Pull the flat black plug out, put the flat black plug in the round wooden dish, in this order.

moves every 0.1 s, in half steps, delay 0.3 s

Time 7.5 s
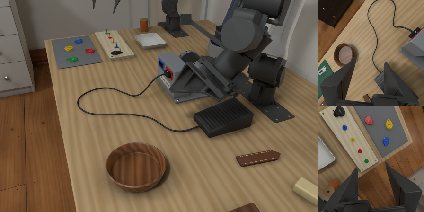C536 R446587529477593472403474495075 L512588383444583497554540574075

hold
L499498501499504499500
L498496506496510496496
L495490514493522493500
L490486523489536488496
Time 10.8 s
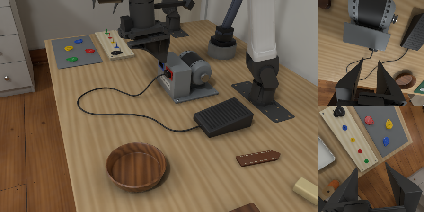C536 R446587529477593472403474495075 L502585416505600502538500407040

L514542499497506500500
L514544499497506500500
L511540499
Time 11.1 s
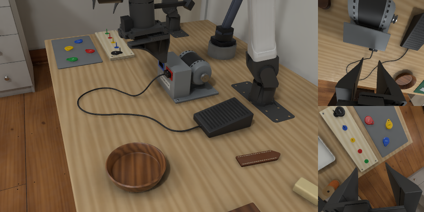C536 R446587529477593472403474495075 L502585416504600502538500407040

L511536499
L510534501499502501500
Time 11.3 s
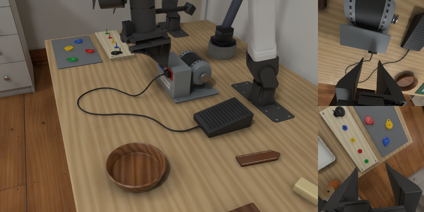C536 R446587529477593472403474495075 L503589416505600501536499407040

L509530502
L506522500
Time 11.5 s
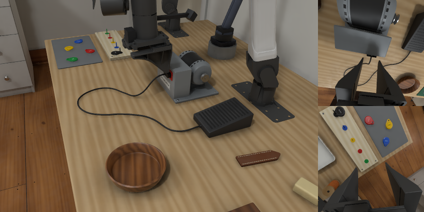C536 R446587529477593472403474495075 L504593416505600500535499406040

hold
hold
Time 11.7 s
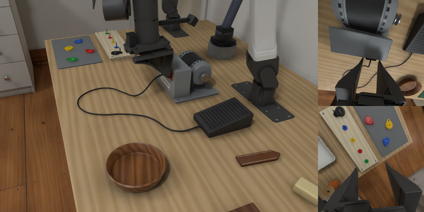C536 R446587529477593472403474495075 L505596416505600500534499406040

L500500500499502501460
hold
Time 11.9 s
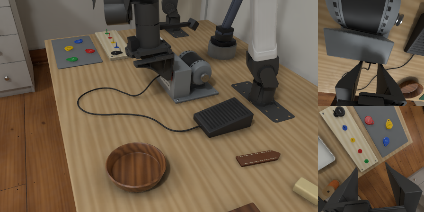C536 R446587529477593472403474495075 L506598416505600500535499406040

hold
hold
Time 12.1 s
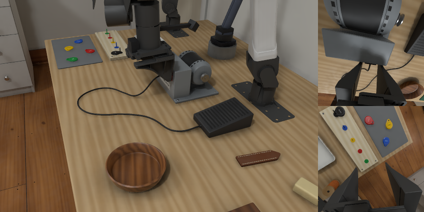C536 R446587529477593472403474495075 L506599416505600500534499406040

hold
hold
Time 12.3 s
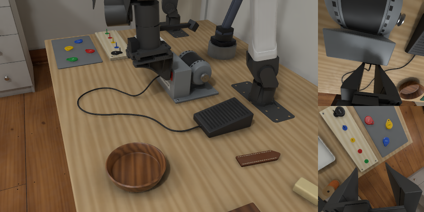C536 R446587529477593472403474495075 L505599416504600500534499406027

L467502492497500516500
L435504485495498530500
L401500479490498544500
L368494471486498560500
L335484463483502573500
L306476456479502586500
L302474455481486590500
L302472455484472587500
L306474459481492585500
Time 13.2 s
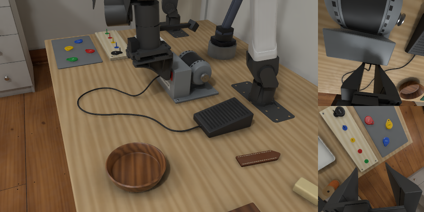C536 R446587529477593472403474495075 L505599416503600500534499406027

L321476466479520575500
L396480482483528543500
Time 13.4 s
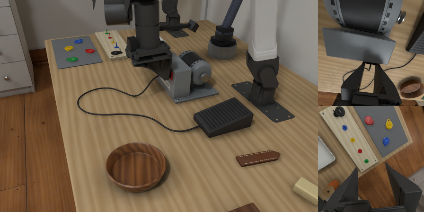C536 R446587529477593472403474495075 L504599415501600500534499406027

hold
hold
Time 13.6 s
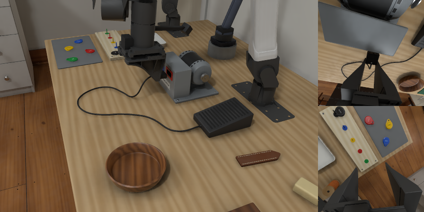C536 R446587529477593472403474495075 L493598412484599495539502408027

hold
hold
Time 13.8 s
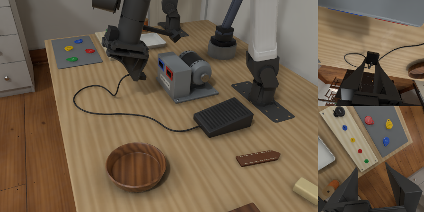C536 R446587529477593472403474495075 L483596411470595492530501405028

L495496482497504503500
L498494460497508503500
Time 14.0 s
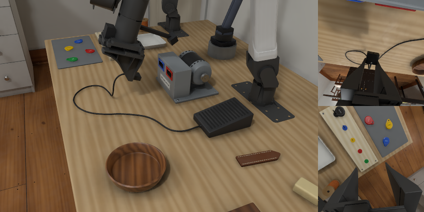C536 R446587529477593472403474495075 L481596410467594491528501404028

L504494429496510504500
L511494400496512507500
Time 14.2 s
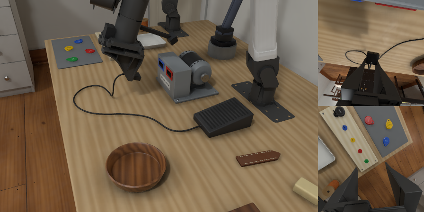C536 R446587529477593472403474495075 L481596410466594491528501404027

L516494380496512507500
L517494373496514504500
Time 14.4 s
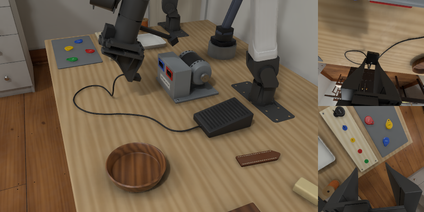C536 R446587529477593472403474495075 L481596408467594491526500403027

L520494373496516504500
L518494371495518506500
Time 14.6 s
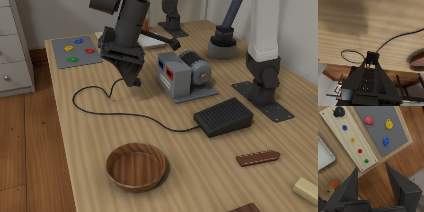C536 R446587529477593472403474495075 L481596400465593491523500403027

L518500371495516506500
L517506373496514504500
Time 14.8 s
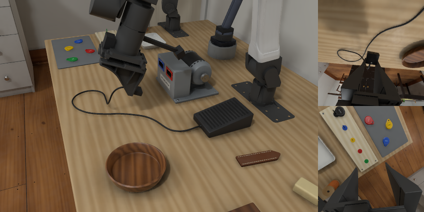C536 R446587529477593472403474495075 L483595389464593492519499402027

L520514376497512503500
L519518383497512503500
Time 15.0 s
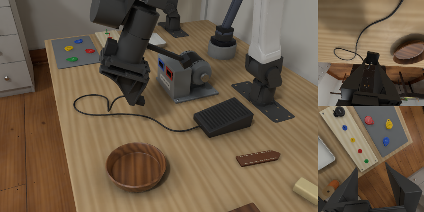C536 R446587529477593472403474495075 L485595378462592492514498401027

L517518403497512503500
L510514429497508503500
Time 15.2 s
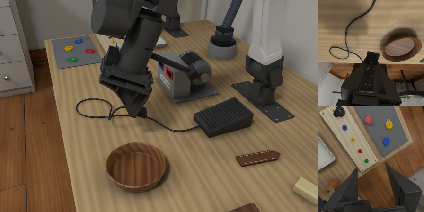C536 R446587529477593472403474495075 L486595367461592493510496401027

L506508454
L501504474499502501500
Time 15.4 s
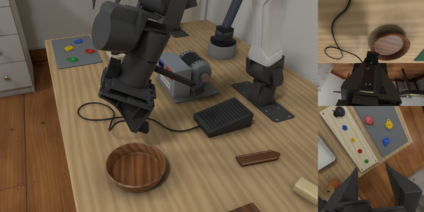C536 R446587529477593472403474495075 L488597357460591494506496400027

hold
hold
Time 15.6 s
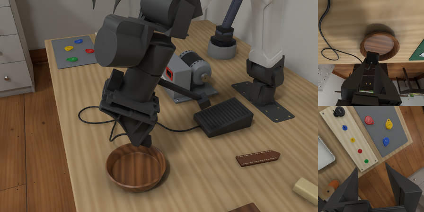C536 R446587529477593472403474495075 L489598350459591494503495400027

hold
L498518490
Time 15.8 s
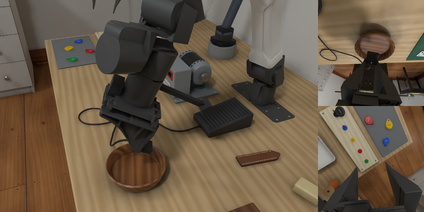C536 R446587529477593472403474495075 L490599348458591494503495400027

L498536485
L498548482
L498552485
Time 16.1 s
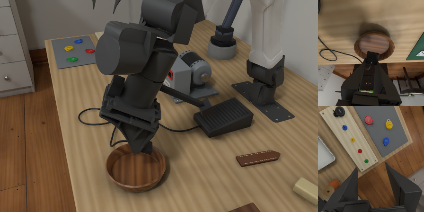C536 R446587529477593472403474495075 L490599347458591494502494400027

L499546489
L501540493
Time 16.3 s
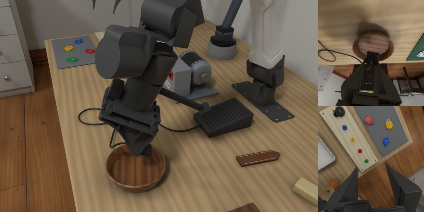C536 R446587529477593472403474495075 L489601346458591494502494400027

L501528496
hold
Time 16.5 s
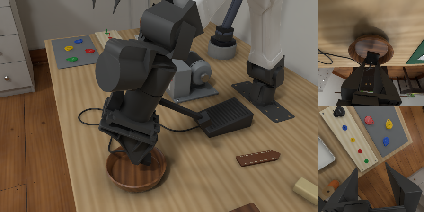C536 R446587529477593472403474495075 L489605345458591494502494400027

L501508499
hold
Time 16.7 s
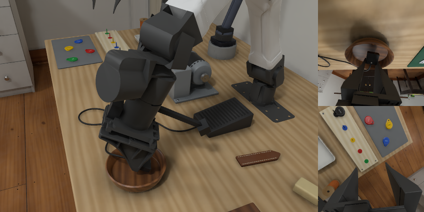C536 R446587529477593472403474495075 L489608344458591494502494400027

L501506499501500499518
L501506499
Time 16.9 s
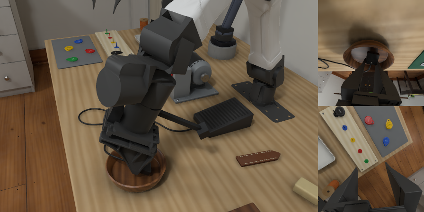C536 R446587529477593472403474495075 L489610344458590494502494400027

hold
hold
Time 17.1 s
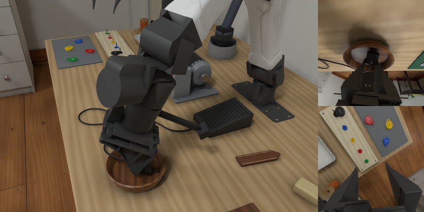C536 R446587529477593472403474495075 L489610344458591494502494400027

L501500499
L506490500
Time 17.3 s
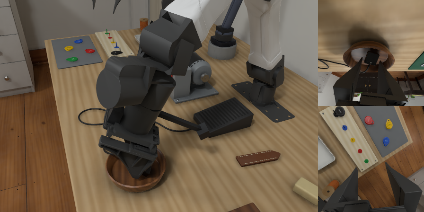C536 R446587529477593472403474495075 L489610344458591494502494400045

L511474499
L520444502
L527416503499502501515
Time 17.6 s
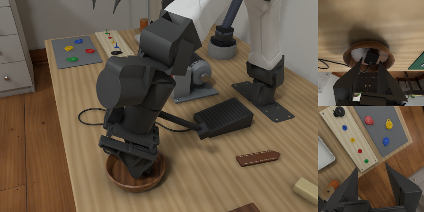C536 R446587529477593472403474495075 L489610344458591494502494400045

L530400503
L531400504497500503519
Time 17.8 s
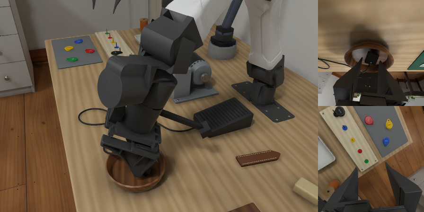C536 R446587529477593472403474495075 L491609344459591495502495400045

L529418504
L524440503
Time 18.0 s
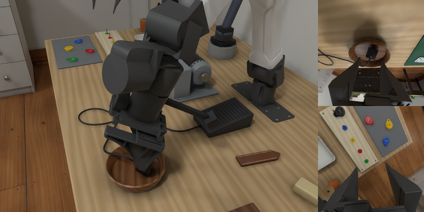C536 R446587529477593472403474495075 L493601345459591495502495400060

L514464502
hold
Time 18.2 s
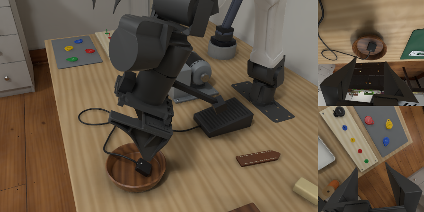C536 R446587529477593472403474495075 L495593345458591494502494400075

hold
L501490499
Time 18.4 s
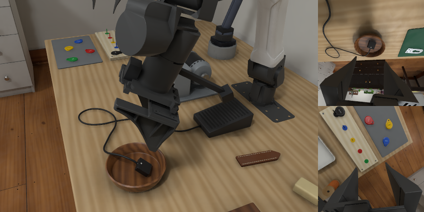C536 R446587529477593472403474495075 L497589345459591494502494400075

hold
hold
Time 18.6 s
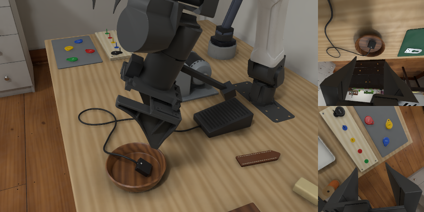C536 R446587529477593472403474495075 L498588346459591494502495400075

hold
hold
hold
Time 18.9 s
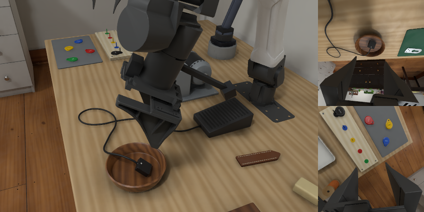C536 R446587529477593472403474495075 L498588346459591494502494400075

hold
hold
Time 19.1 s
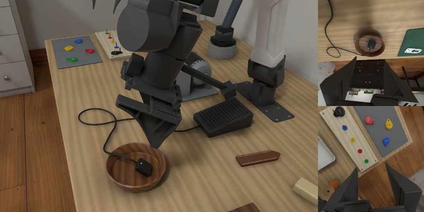C536 R446587529477593472403474495075 L498588346459591494502494400075

hold
hold
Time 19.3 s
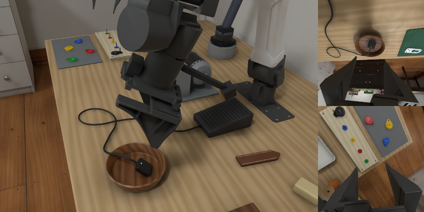C536 R446587529477593472403474495075 L498588346459591494502494400075

hold
hold
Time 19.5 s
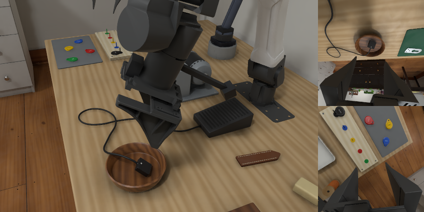C536 R446587529477593472403474495075 L498588346459591494502494400075

done
